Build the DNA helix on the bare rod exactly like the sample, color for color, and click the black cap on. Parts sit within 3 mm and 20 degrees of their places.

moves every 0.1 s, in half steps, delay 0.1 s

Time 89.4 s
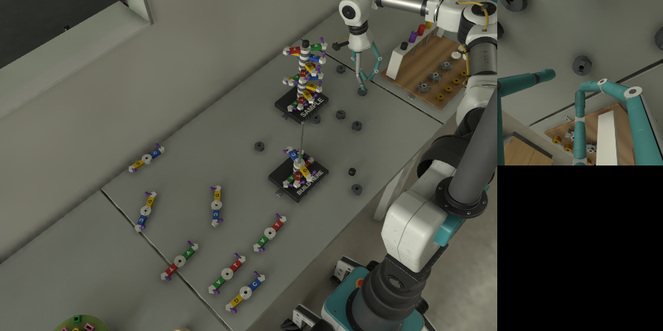C557 R590773523528595487539501592027t500453699i506503700m494503700e642686481

R498516504
R499508498
hold
hold
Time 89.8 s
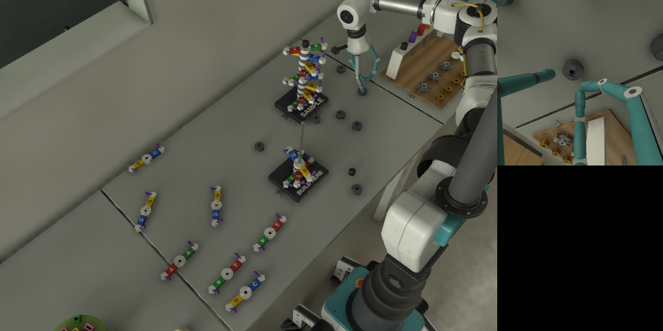C557 R590777525528595490535500594027t500453699i506503700m494503700e641687481

hold
hold
R501504497
R501510497
R501520497
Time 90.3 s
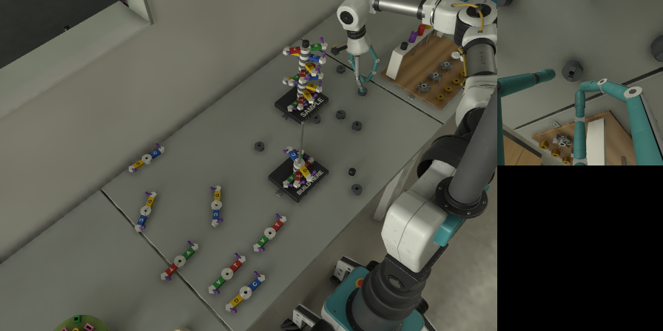C557 R590778525528595490535500594027t500453699i506503700m494503700e641687481

R499526496
R499528496
R499528496
R499522498
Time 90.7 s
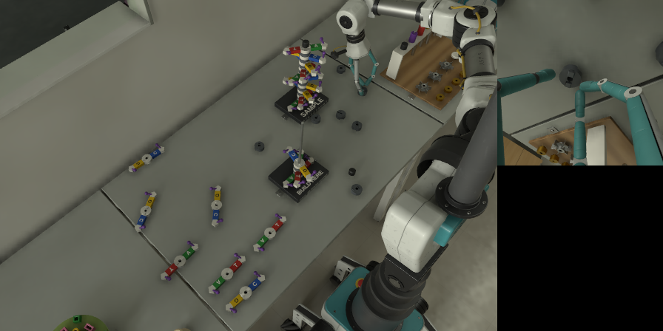C557 R590782525528595490535500594027t500453699i506503700m494503700e640688482

R501516497
hold
hold
hold
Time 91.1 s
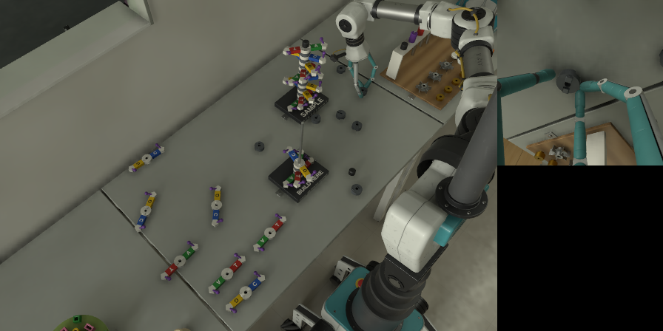C557 R590785525528595490535500594027t500453699i506503700m494503700e639690482

hold
Rt500511500
hold
hold
Rt500505500
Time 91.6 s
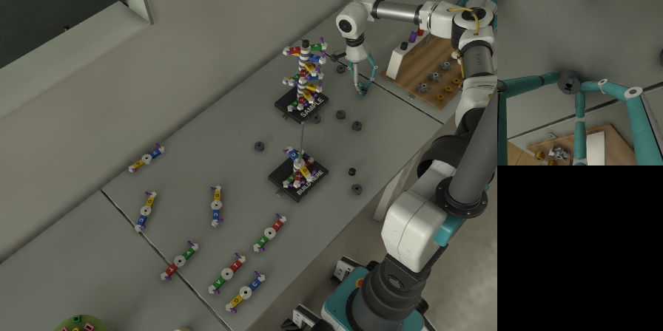C557 R590785525528595490535500594022t500462700i506504700m494504700e639690482

Rt500507500
Rt500508499i499498499m501498499
Rt500509498i499496499m502496499
Ri498494499m502494499
Ri498492499m503492499
